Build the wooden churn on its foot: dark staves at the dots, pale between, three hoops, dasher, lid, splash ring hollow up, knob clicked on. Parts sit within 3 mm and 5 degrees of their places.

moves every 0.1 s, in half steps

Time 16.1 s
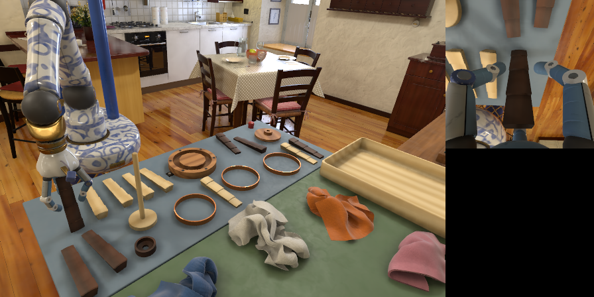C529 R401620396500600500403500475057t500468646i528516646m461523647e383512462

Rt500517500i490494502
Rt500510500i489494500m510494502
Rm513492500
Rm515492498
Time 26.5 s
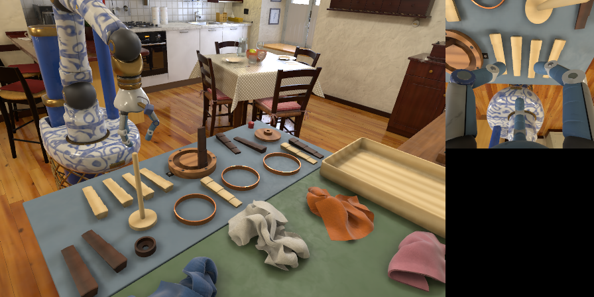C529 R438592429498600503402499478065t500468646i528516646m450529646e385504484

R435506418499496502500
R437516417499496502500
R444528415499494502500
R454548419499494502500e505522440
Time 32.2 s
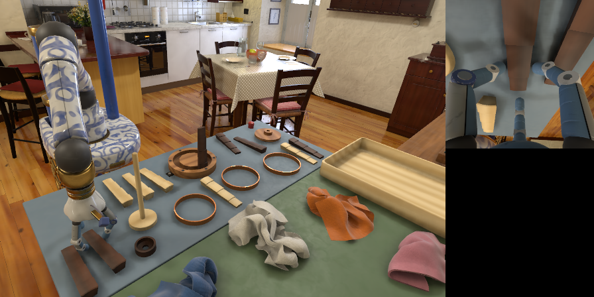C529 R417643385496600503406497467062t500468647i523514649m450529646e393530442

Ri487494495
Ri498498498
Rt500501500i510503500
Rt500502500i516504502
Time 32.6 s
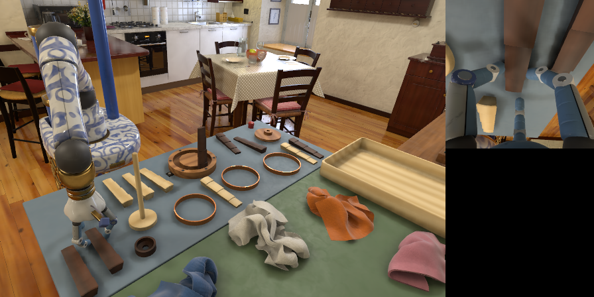C529 R417643386496600504406497467057t500467647i516512646m450529646e393530442

R500502500t500503500i518504502
Ri509504502
Ri500502501
Rt500500501i495502501
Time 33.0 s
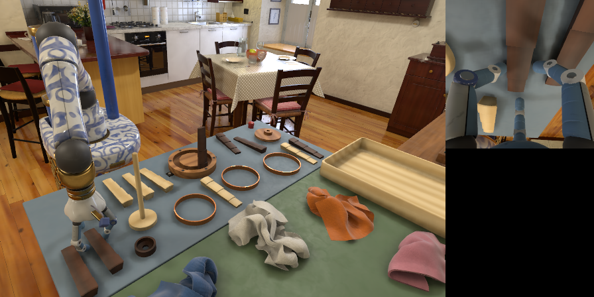C529 R417643386496600504406498467063t500470647i528514647m450529646e393530442

Rt500498500i491503501
R499502502500500500500i489504501
R499502502t500496499i489503501
Rt500499500i493502501
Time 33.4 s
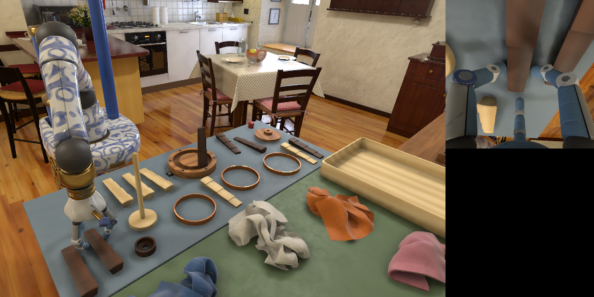C529 R417643386496600503406497467061t500468647i519517648m450529646e393530442

Ri500499500
Ri509497499
Rt500501500i515495498
Ri516492497
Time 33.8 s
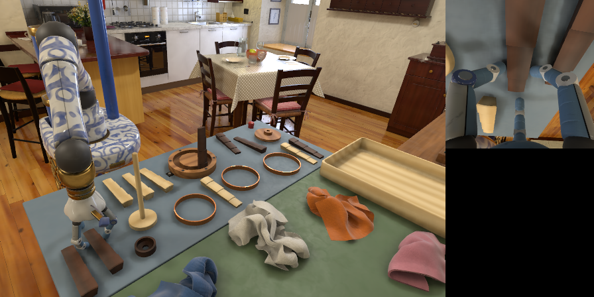C529 R417643386496600503406497467061t500468647i523514647m450529646e393530442

R500500500t500510499i514492496
Rt500516498i498499499
Rt500517497i491503501
Rt500511498i483509503
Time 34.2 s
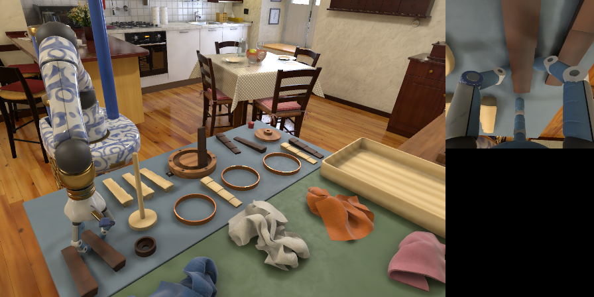C529 R417643386496600503406498467058t500480646i531512646m450529646e393530442

Rt500503499i482510502
Rt500495500i482510501
Rt500488501i482502498
Rt500483500i487490495
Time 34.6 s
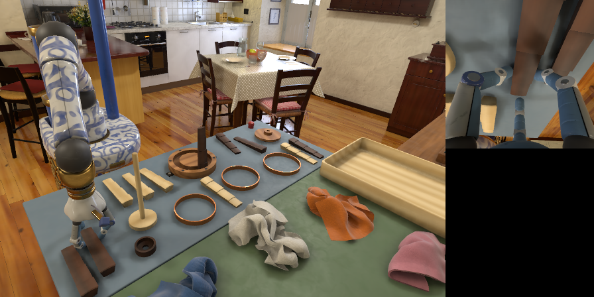C529 R417643386496600503406497467054t500480646i516523649m450529646e393530442

Rt500492501i499481495
Rt500501500i508485497
Rt500507500i514494500
Rt500515499i518497501
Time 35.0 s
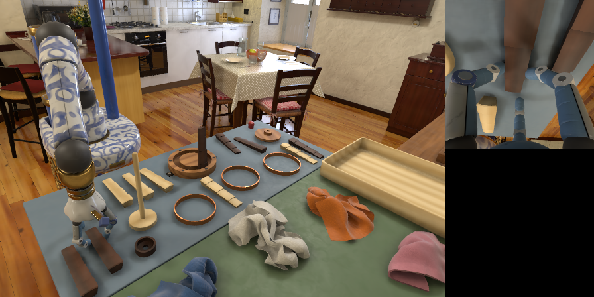C529 R417643386496600503406498467056t500469647i517510645m450529646e393530442

Rt500520497i519499501
Rt500521496i517501501
R500496500t500515495i506503501
R500494500t500503498i492503501
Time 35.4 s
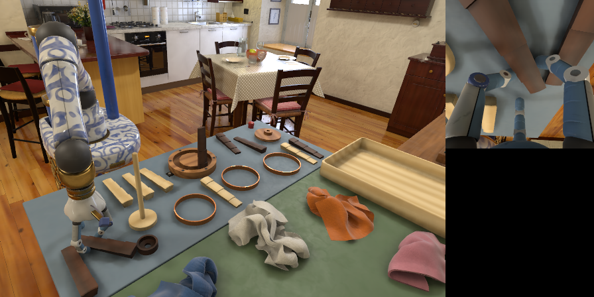C529 R417643386496600503406497467056t500487645i536512647m450529646e393530442

R500494500t500488501i490502501
hold
hold
Rt500494502
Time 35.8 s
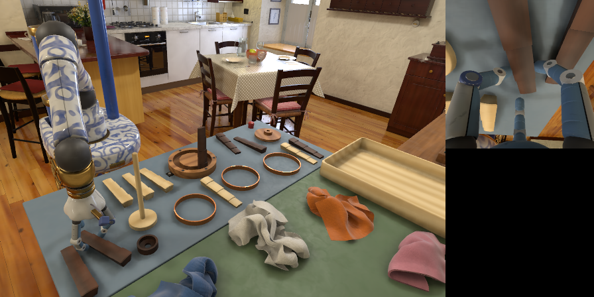C529 R417642386496600503406497467058t500478645i528515648m450529646e393529443

Rt500490501i499501498
hold
hold
hold
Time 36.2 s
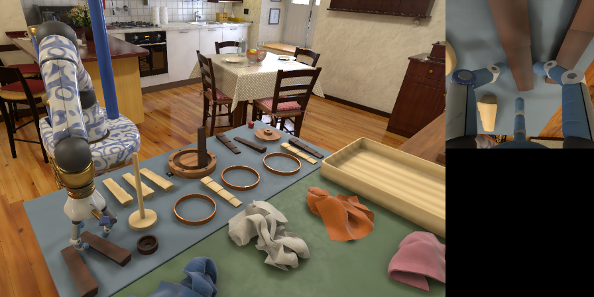C529 R417642386496600503406497467064t500468646i527516646m450529646e393529443

hold
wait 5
R500488500
R500476500
R500472500
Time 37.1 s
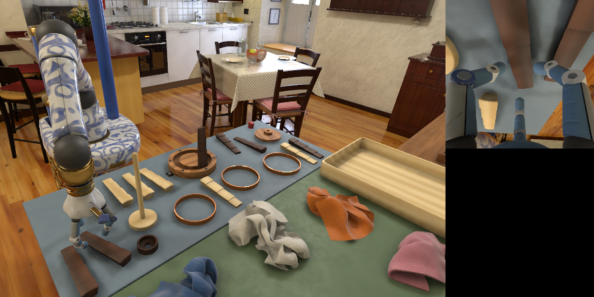C529 R417640386496600503406497467065t500468646i527516646m450529646e393528444

R500476500
hold
R500496500
hold
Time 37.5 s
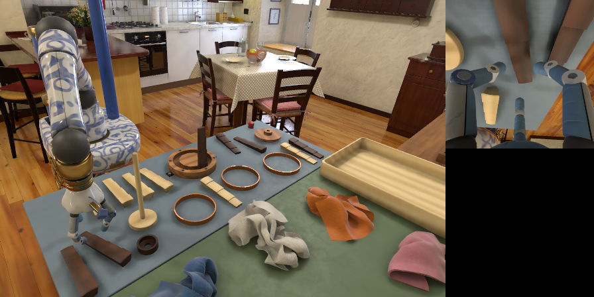C529 R417637386496600503406497467065t500468646i527516646m450529646e392527445

hold
R500500504500510500500
R501500509500518500500
R500498506500514500500
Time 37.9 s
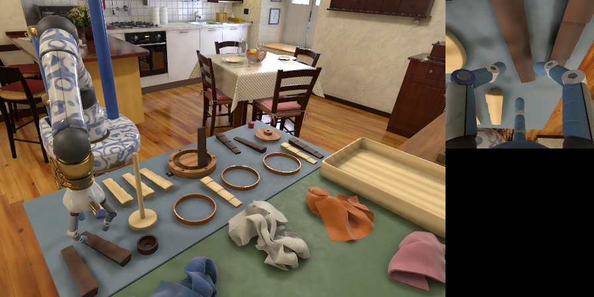C529 R417637387496600504403497475065t500468646i527516646m450529646e393526445

R499498502500506500500
hold
R500500500
R498500499500498500500
R495500496500484500500
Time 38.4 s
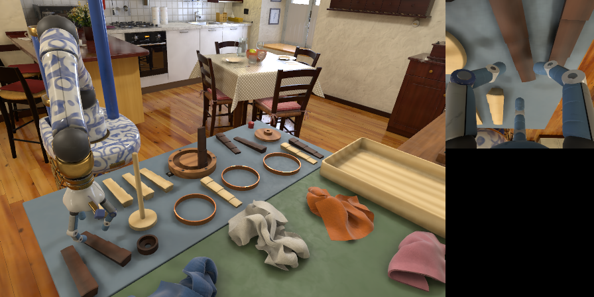C529 R417637387496600504403497475065t500468646i527516646m450529646e393526446

R492500493500468500500
R490498492500462500500
R493498495500468500500
R495498496500482500500
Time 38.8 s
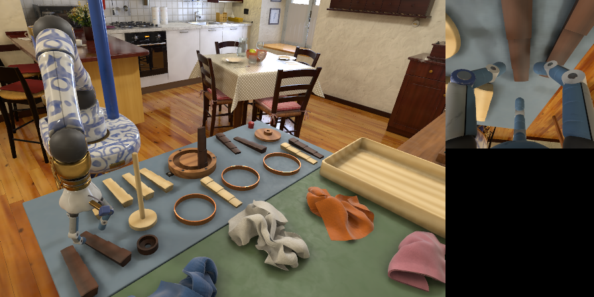C529 R415636385496600503412498453065t500468646i527516646m450529646e391526445

R498500499500494500500
hold
hold
R500514500
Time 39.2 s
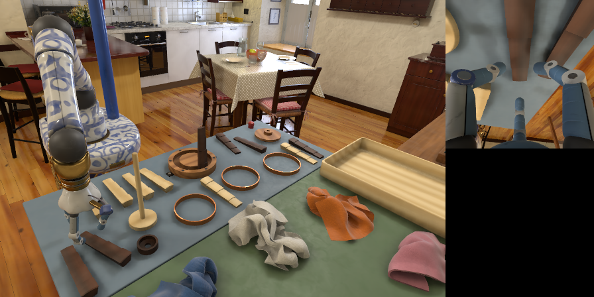C529 R415637385496600503413498451065t500468646i527516646m450529646e390526445

R500528500
R500532500
R500526500
R500514500
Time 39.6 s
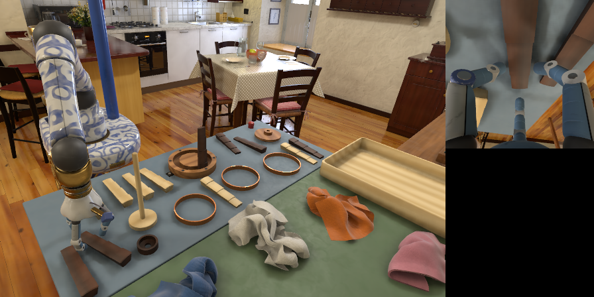C529 R415642385496600503413498451065t500468646i527516646m450529646e391529442

hold
hold
hold
Rt500507500i494496500
hold
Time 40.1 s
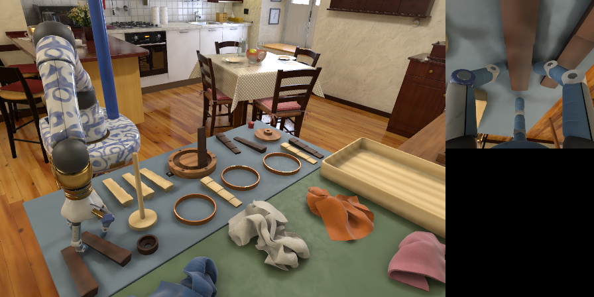C529 R415643385496600503413498451063t500469646i527515646m450529646e392529442

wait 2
Rt500503500i496498500
Rt500505500i495497500
Rt500506499i494496499
Rt500506499i494495499
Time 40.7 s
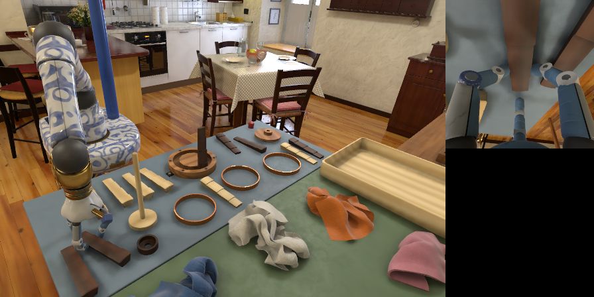C529 R415643385496600503413498451056t500476647i522514648m450529646e392529442

Rt500505498i494494497
Ri494492496
hold
hold
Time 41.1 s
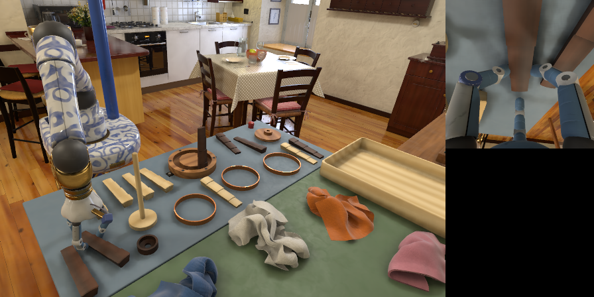C529 R415643385496600503413498451055t500476647i520513647m450529646e392529442

R497486503498498499500
R492474505497498497500
R484462509495500492500
R481458512492500486500
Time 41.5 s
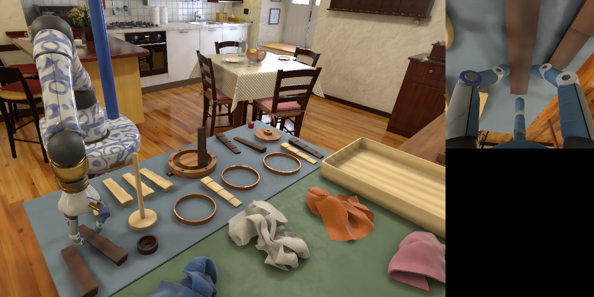C529 R414638386499600500413499450055t500475647i520513647m450529646e389525445

R479454511489500483500
R481456512489500479500
R486456508489500477500
R492460504489500479500
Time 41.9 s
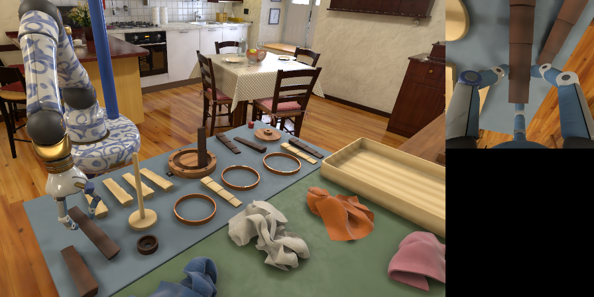C529 R410629388514599492414508450054t500476647i520513646m450529646e379516454

R503466499490500481500
R508470495492500486500
R517472489497500497500
R526476486504500506500e514506492
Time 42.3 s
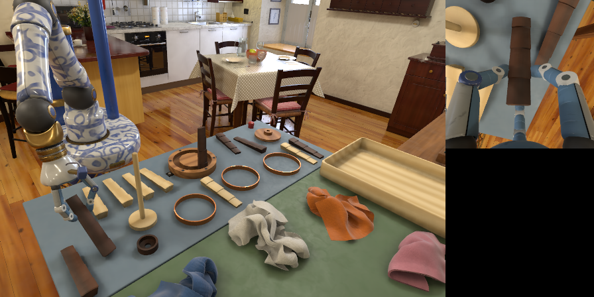C529 R412622387522597486415513449054t500476647i520512646m450529646e375513458

R535476481513500518500
R536478477516500525500
R538478478518500530500
R538480478518500532500
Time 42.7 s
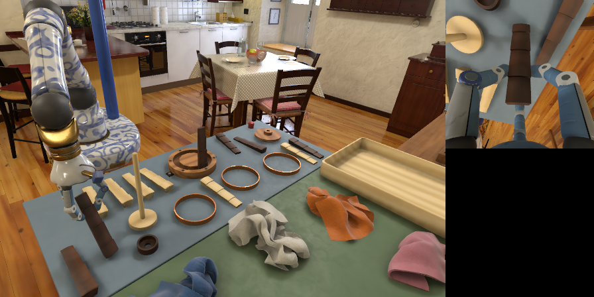C529 R419617383506600498413504450054t500476647i520512646m450529646e385519452

R536484477516500532500
R536488479517500530500
R533492480515500527500
R530496482514500525500
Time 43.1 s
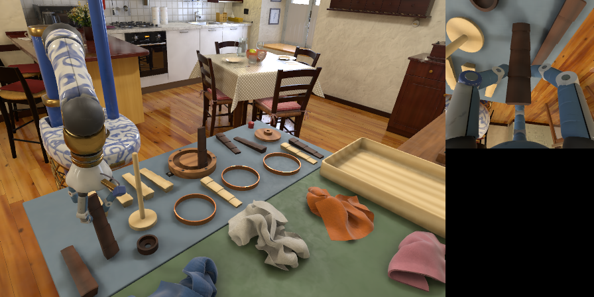C529 R426614379484598510414491450054t500476647i520512646m450529646e398532442

R525500486511500521500
R521502489510500519500
R513502494507500511500
hold
